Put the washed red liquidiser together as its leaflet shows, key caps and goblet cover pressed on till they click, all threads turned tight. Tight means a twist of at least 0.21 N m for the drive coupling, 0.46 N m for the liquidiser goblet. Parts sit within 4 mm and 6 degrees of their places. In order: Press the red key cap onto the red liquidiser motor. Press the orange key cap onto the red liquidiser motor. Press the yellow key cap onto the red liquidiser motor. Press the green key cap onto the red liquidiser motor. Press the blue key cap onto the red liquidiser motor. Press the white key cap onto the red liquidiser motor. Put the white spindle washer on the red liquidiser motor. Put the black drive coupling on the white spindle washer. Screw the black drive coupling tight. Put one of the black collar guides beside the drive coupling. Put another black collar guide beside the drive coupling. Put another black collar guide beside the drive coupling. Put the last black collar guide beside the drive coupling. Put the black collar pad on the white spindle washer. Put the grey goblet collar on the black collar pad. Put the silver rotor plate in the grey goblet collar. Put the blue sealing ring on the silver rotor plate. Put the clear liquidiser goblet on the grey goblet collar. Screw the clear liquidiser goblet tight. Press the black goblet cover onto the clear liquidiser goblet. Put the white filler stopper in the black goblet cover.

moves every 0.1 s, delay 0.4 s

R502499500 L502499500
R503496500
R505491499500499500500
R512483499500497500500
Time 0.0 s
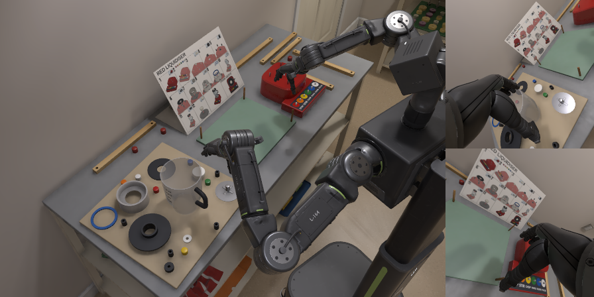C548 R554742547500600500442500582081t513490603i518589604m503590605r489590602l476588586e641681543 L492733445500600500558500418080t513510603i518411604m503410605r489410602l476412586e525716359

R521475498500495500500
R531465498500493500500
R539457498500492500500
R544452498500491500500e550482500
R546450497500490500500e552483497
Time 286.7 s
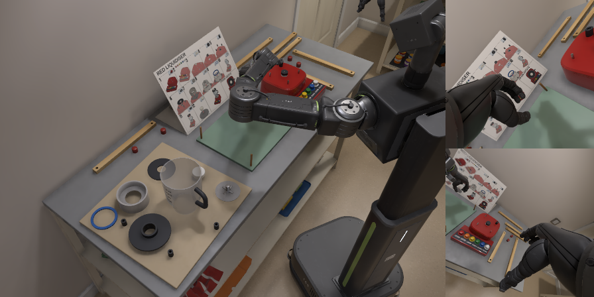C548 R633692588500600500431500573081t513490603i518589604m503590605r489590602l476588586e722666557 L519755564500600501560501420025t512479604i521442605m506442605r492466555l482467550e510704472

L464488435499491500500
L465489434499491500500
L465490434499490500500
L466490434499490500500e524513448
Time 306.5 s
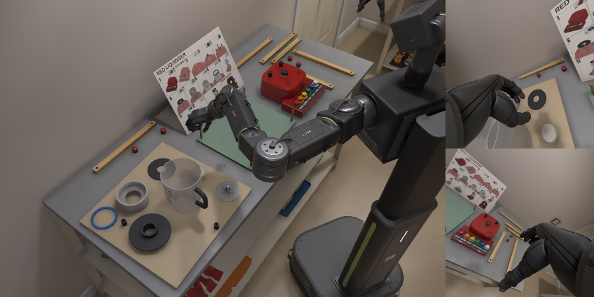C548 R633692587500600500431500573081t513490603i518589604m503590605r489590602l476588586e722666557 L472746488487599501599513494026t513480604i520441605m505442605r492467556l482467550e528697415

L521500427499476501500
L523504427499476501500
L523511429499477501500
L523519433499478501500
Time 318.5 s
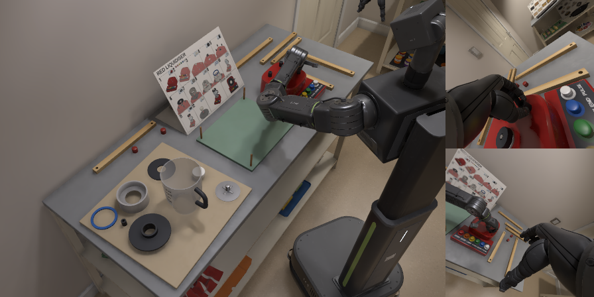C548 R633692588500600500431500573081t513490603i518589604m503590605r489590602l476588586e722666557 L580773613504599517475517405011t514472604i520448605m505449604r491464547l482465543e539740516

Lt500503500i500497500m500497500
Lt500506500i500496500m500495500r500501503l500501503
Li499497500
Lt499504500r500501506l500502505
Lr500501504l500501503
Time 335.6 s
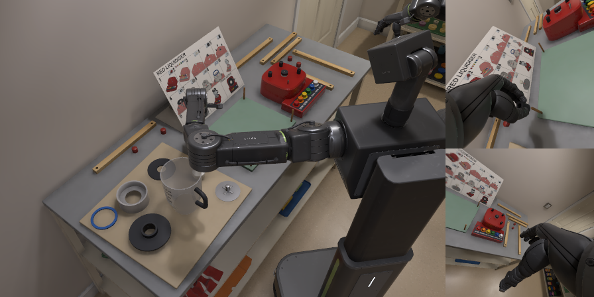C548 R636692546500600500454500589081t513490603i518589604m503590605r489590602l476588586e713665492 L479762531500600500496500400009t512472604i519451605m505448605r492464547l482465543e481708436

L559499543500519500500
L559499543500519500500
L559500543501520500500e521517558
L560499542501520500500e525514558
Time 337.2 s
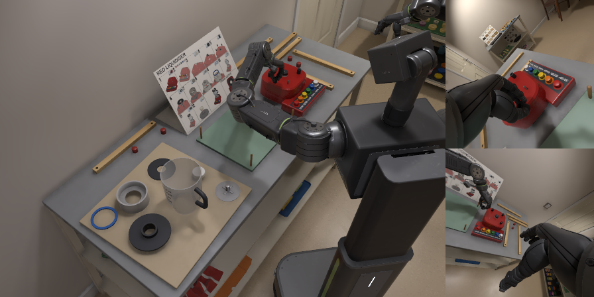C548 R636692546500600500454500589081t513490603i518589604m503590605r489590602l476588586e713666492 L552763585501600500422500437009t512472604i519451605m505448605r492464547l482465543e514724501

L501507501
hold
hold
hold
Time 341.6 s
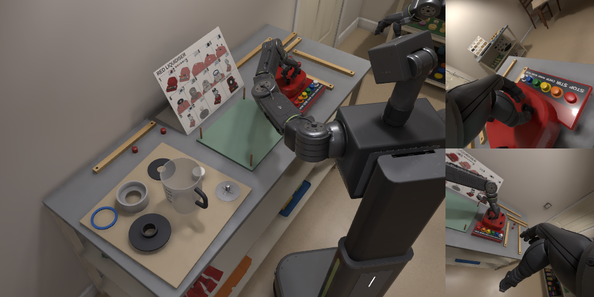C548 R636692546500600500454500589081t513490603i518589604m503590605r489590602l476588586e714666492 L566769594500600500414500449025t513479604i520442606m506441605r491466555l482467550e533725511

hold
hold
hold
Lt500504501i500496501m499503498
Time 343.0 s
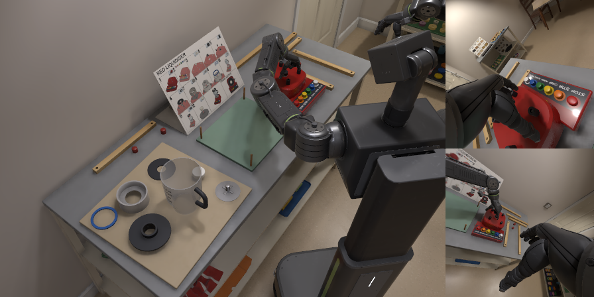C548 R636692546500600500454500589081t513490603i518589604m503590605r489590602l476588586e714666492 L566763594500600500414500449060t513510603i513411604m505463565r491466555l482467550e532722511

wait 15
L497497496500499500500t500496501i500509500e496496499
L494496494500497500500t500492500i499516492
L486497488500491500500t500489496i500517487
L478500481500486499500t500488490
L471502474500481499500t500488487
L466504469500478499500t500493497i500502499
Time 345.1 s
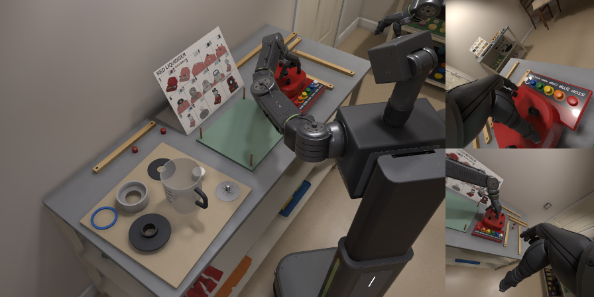C548 R636692546500600500454500589081t513490603i518589604m503590605r489590602l476588586e714666492 L566763594500600500414500449056t513508604i513417604m505463562r491466555l482467550e530722511

L464504467500477499500t499496501i500505499m500500498r500500498l501500498
L463505467500476499500t500499497i499500500m500501500r500500501l501500500
L463505467499476500500t500500498i500501500r500500501
L463505467499476500500t500502497i500497500m500500501r500500501l500500501e464497462
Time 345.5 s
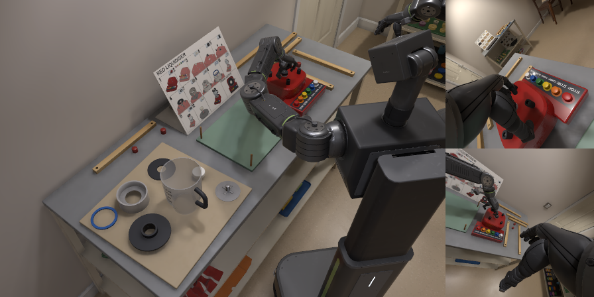C548 R636692546500600500454500589081t513490603i518589604m503590605r489590602l476588586e714666492 L559763589500600501423500436033t513493594i513431591m505463562r491466555l482467550e516724503

L463505468499475500500t500500498i500499500e468495463
L463505468500475499500
L463505468500475499500
L462504468500476500500
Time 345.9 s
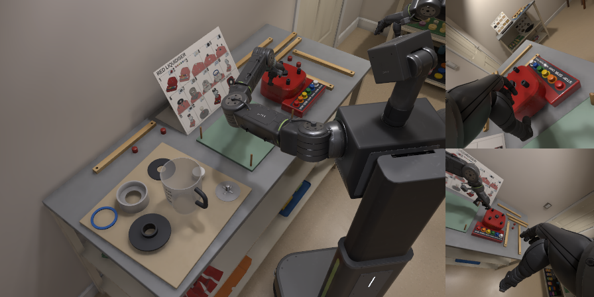C548 R636692546500600500454500589081t513490603i518589604m503590605r489590602l476588586e714666492 L549764580500600501440501420030t513491593i513432591m505464562r492466555l482467550e505725493

L462504468499476500500
L462504469499476500500
L462504469499475500500
L462503469500475500500
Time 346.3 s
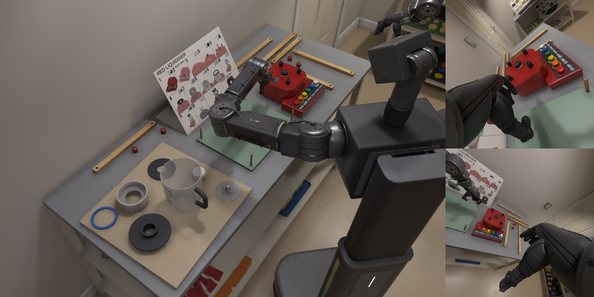C548 R636692546500600500454500589081t513490603i518589604m503590605r489590602l476588586e714666492 L536766570500600501465501406030t513491591i513431591m505463562r492466555l482467550e494724481

L462504469500475500500
L462504469500476500500
L462505470499476500500
L462504470499476500500
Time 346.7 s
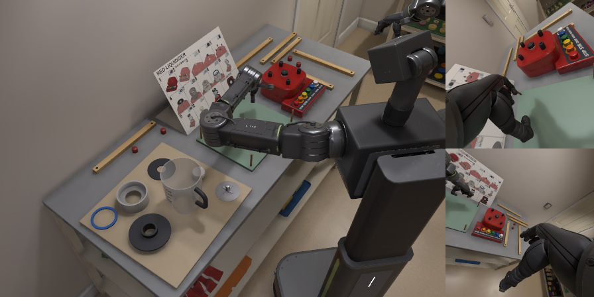C548 R636692546500600500454500589081t513490603i518589604m503590605r489590602l476588586e714666492 L522768559500600501495501400030t513490591i513431591m505463562r492466555l482467550e487722466

L462505470499475500500
L463505470500475500500
L463507470500475500500
L463507471500476501500
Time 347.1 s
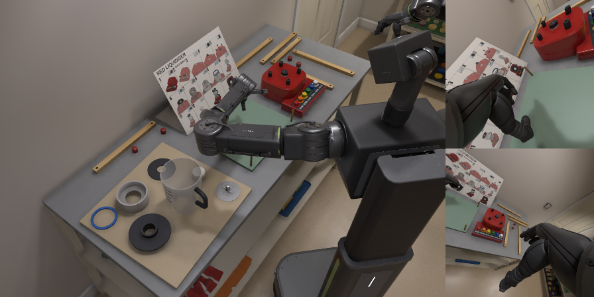C548 R636692546500600500454500589081t513490603i518589604m503590605r489590602l476588586e713666492 L511769550501600501519501402030t513490591i513431591m505463562r492466555l482467550e484720458

L463507471499476501500
L464507471499476500500
L464508472500475500500
L464508472500475500500
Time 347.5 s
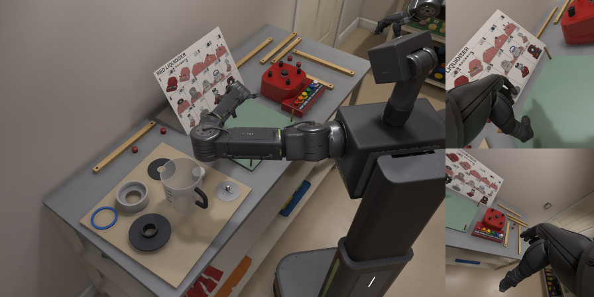C548 R636692546500600500454500589081t513490603i518589604m503590605r489590602l476588586e713666492 L499771541501600501545500411030t513490591i513431591m505463562r492466555l482467550e482717449

L465509472500475500500
L465509472499475501500
L466511472499475501500
L467511472499475501500
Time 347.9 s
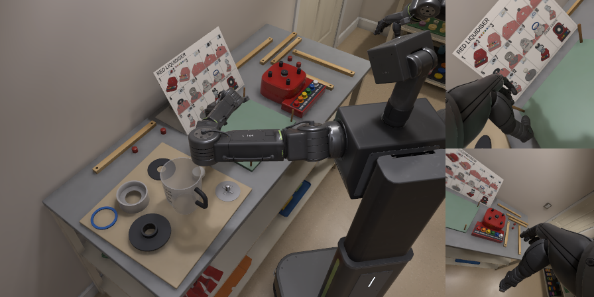C548 R636692546500600500454500589081t513490603i518589604m503590605r489590602l476588586e713666492 L485774531501600501570500428030t513490591i513431591m505463562r492466555l482467550e481713442

L468512472500476500500
L468512472500476500500
L468513473500476500500
L469513473500475500500
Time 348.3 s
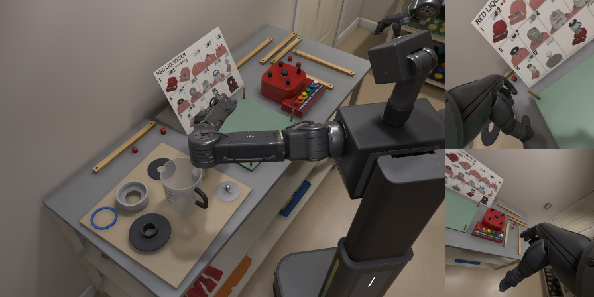C548 R636692546500600500454500589081t513490603i518589604m503590605r489590602l476588586e713666492 L475777524500600500585500447030t513490591i513431591m505463562r492466555l482467550e481711439

L469514473500475501500
L469514473500475501500
L470515473499475501500
L470515473499475500500
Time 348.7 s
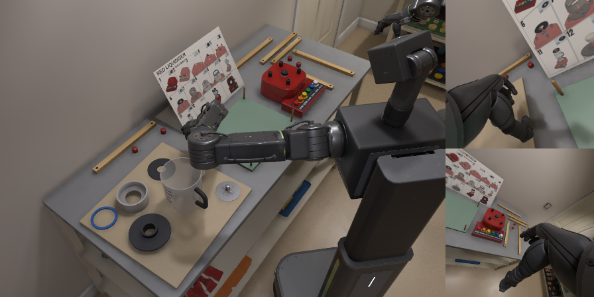C548 R636692546500600500454500589081t513490603i518589604m503590605r489590602l476588586e713666492 L464781515501600500596499472030t513490591i513431591m505463562r492466555l482467550e481710437

L471515474500476500500
L472515475500477500500
L475513478500480501500
L480511482500484501500
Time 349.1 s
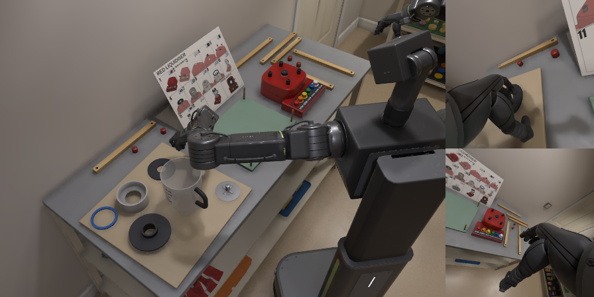C548 R636692546500600500454500589081t513490603i518589604m503590605r489590602l476588586e713666492 L453787506500600500600500503030t513490591i513431591m505463562r492466555l482467550e481711437

L488511488500489501500
L494512493
L498509497
L500505498
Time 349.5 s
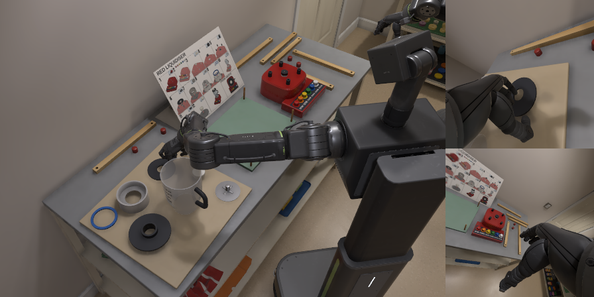C548 R636692546500600500454500589081t513490603i518589604m503590605r489590602l476588586e713666492 L444792498501600500596499528030t513490591i513431591m505463562r492466555l482467550e481713439

hold
hold
hold
hold
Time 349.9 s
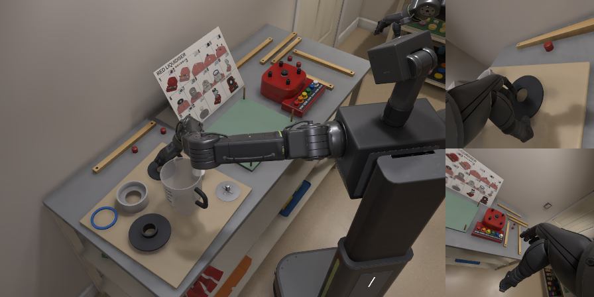C548 R636692546500600500454500589081t513490603i518589604m503590605r489590602l476588586e713666492 L441795496500600500594500535030t513490591i513431591m505463562r492466555l482467550e481715440

hold
L502499500
L502499501
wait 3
L502504499
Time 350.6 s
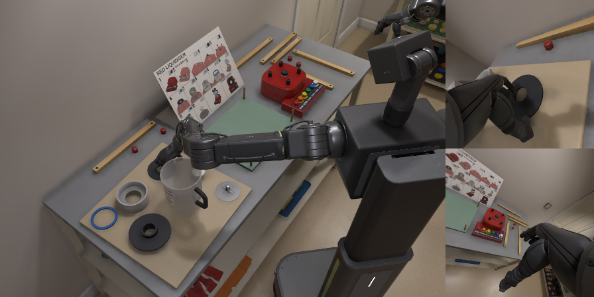C548 R636692546500600500454500589081t513490603i518589604m503590605r489590602l476588586e713666492 L441796496500600500594500534030t513490591i513431591m505463562r492466555l482467550e481715440

L502509499
L502514499
L502514499
L501510499
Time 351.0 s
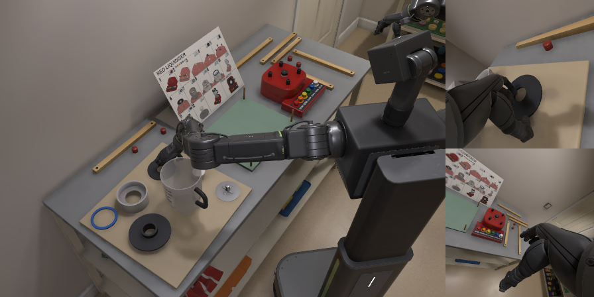C548 R636692546500600500454500589081t513490603i518589604m503590605r489590602l476588586e713666492 L441796497500600500594500534030t513490591i513431591m505463562r492466555l482467550e481715440

hold
L501501499
hold
hold
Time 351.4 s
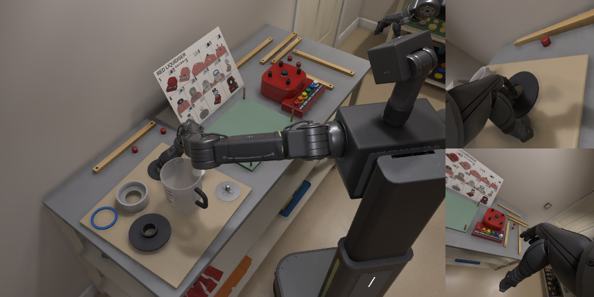C548 R636692546500600500454500589081t513490603i518589604m503590605r489590602l476588586e713666492 L442801497500600500594500534030t513490591i513431591m505463562r492466555l482467550e481717442

Lt499498499i500503500
Lt500493499i501508500
Lt501489500i501510501
Lt500496500i500503500
Lt501494499i501506498m500500497r500500498l500500498
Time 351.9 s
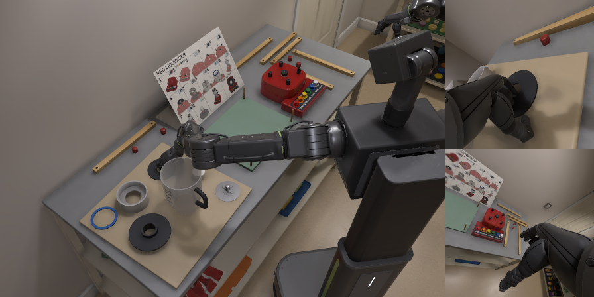C548 R636692546500600500454500589081t513490603i518589604m503590605r489590602l476588586e713666492 L442801497500600500594500535030t513490591i513431591m505463562r492466555l482467550e481717442

Lt500495498
Lt500494498i501507498r500500497
L501497499t500492498i501508498m500500497l501500498
L501494499t501491498i502509498r500500498
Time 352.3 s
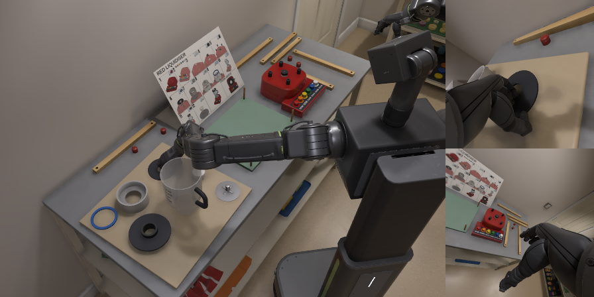C548 R636692546500600500454500589081t513490603i518589604m503590605r489590602l476588586e713666492 L442801496500600500594500534020t513483590i514438591m505463562r492466555l482467550e481717442

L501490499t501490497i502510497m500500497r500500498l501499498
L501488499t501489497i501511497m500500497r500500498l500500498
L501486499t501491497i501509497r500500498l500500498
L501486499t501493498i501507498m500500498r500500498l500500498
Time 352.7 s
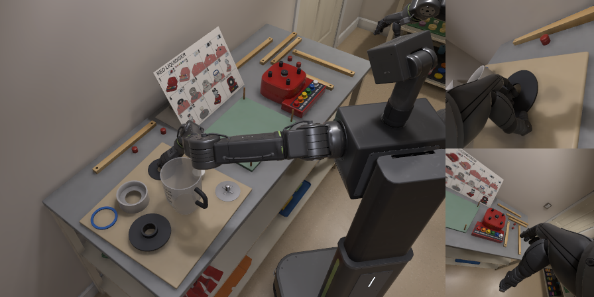C548 R636692546500600500454500589081t513490603i518589604m503590605r489590602l476588586e713666492 L442801496500600500594500534019t513483591i514439591m505463558r492466552l482467547e481717442

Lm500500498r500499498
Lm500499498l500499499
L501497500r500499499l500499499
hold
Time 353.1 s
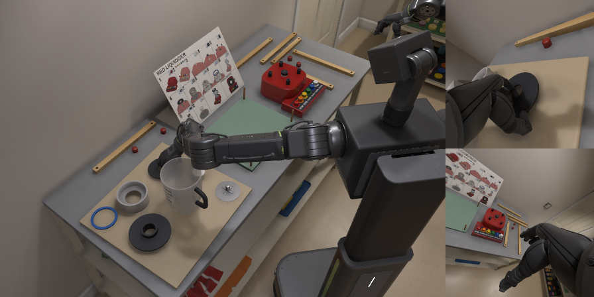C548 R636692546500600500454500589081t513490603i518589604m503590605r489590602l476588586e713666492 L442798496500600500594500534019t514482591i514439592m505463555r492466550l482467545e481716441

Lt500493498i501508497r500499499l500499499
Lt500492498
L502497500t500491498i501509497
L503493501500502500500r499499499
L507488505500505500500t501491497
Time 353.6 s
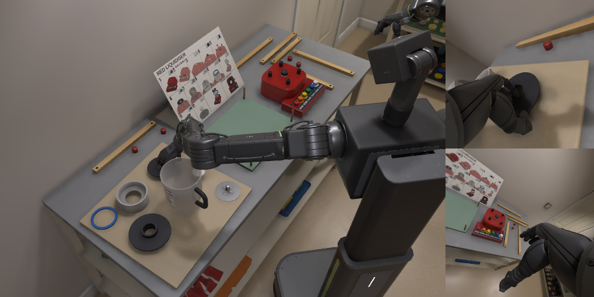C548 R636692546500600500454500589081t513490603i518589604m503590605r489590602l476588586e713666492 L442796496500600500594500534019t514482591i514439592m505462553r492465548l482466543e481715440

L512485510500509500500
L517481515500514500500t501490497i501510496
L521479520500518500500
L524476523500521500500
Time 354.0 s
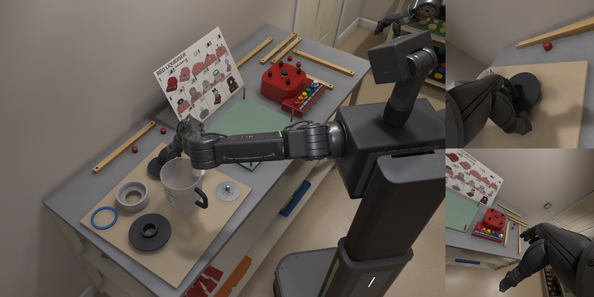C548 R636692546500600500454500589081t513490603i518589604m503590605r489590602l476588586e713666492 L442795497500600500594500534019t514482591i514439592m505462553r491464547l482465543e481715440

L526475525500522500500
L526474525500522500500i502511496
L526474524500523500500t500489496
L526475525500523500500t500488496i502512495
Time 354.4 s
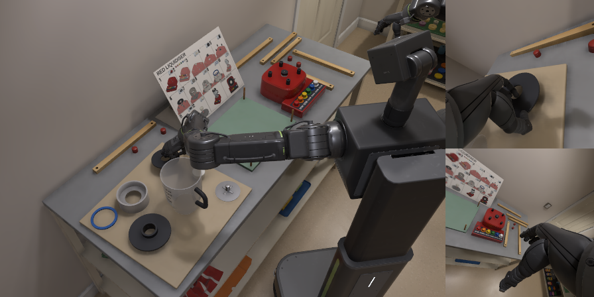C548 R636692546500600500454500589081t513490603i518589604m503590605r489590602l476588586e713666492 L448788503500600500599500516019t514482591i514439592m505462553r491464547l482465543e481712438

L527475525501523500500
L528476527501522500500t501487496i502513495
L529476528501522500500
L531477529500522500500
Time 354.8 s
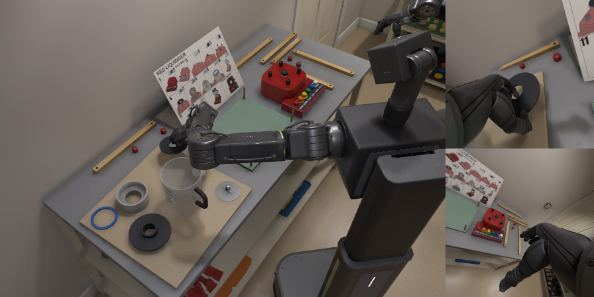C548 R636692546500600500454500589081t513490603i518589604m503590605r489590602l476588586e713665492 L455781510500600500600500494019t514482591i514439592m505462553r491464547l482465543e481711437

L532478530500523500500
L533479532500523500500
L534480534500523500500
L537482536500522500500
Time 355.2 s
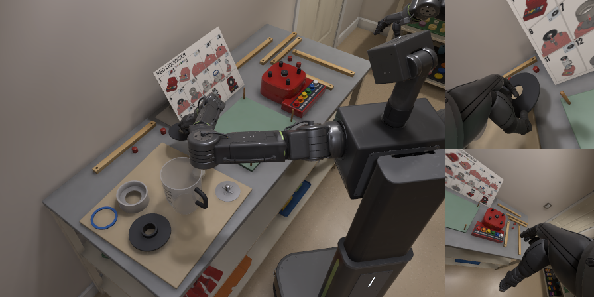C548 R636692546500600500454500589081t513490603i518589604m503590605r489590602l476588586e713665492 L464774519500600500595500469019t514482591i514439592m505462553r491464547l482465543e481710437

L539484538501522500500
L540485540501521500500
L541487541501521500500
L543489541500520500500
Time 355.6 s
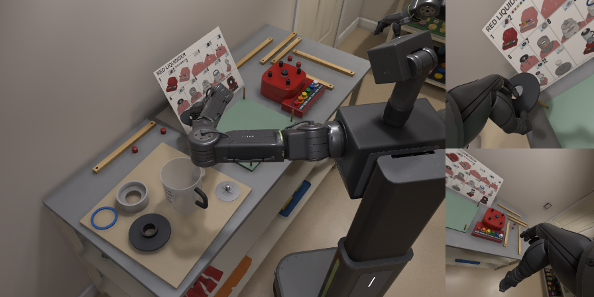C548 R636692546500600500454500589081t513490603i518589604m503590605r489590602l476588586e713665492 L476767531500600500583500444019t514482591i514439592m505462553r491464547l482465543e481713443

L544490541500520500500e509513538
L544491540501520500500
L545492540501520500500
L546493539501520500500
